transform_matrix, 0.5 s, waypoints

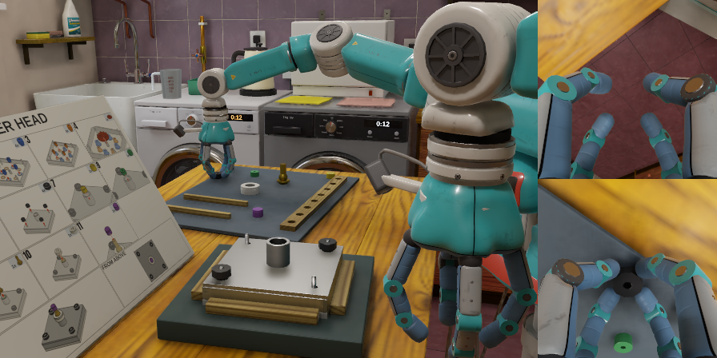R 451 -666 26, 0 1 -100, -69 -73 -1, 23, tips 0 -18 123, 18 0 123, 0 19 123, -19 0 123. L 381 303 145, 0 0 -100, -36 -93 0, 39, tips 0 26 123, 26 0 123, 0 -26 123, -26 0 123. Base. Camera 606 666 383, -20 -94 -27, -98 21 -1
right matrix: 0.728 -0.686 0.003 0.451 -0.686 -0.727 0.009 -0.666 -0.004 -0.009 -1.000 0.026; gripper: 0.023; thumb: 0.000 -0.018 0.123; index: 0.018 0.000 0.123; middle: 0.000 0.019 0.123; ring: -0.019 0.000 0.123
left matrix: 0.932 -0.362 0.003 0.381 -0.362 -0.932 0.000 0.303 0.003 -0.001 -1.000 0.145; gripper: 0.039; thumb: 0.000 0.026 0.123; index: 0.026 0.000 0.123; middle: 0.000 -0.026 0.123; ring: -0.026 0.000 0.123
base: 0.000 0.000 0.000

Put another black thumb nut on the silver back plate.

right matrix: 0.728 -0.686 0.003 0.451 -0.686 -0.728 0.009 -0.666 -0.004 -0.009 -1.000 0.023; gripper: 0.004; thumb: 0.000 -0.001 0.113; index: -0.007 0.000 0.107; middle: 0.000 -0.006 0.108; ring: 0.006 0.000 0.108
left matrix: 0.932 -0.362 0.003 0.382 -0.362 -0.932 0.000 0.303 0.003 -0.001 -1.000 0.145
